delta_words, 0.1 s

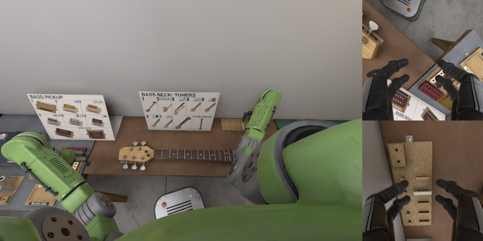R 440 737 446, 0 100 0, -4 0 -100, 53, tips 18 -35 146, 18 34 146, -18 34 147, -18 -34 147. L -492 646 156, 0 100 0, -78 0 -63, 55, tips 19 36 147, 18 -36 147, -18 -36 147, -18 35 147. Base. Head -16 57. Camera 786, 0 84 54, 100 0 0

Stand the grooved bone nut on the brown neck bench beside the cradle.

R down 2 ccw 1 close 1t500500500i500500500m500500500r500500500 L right 0 close 1i500500500m500500500r500500500 B500500500
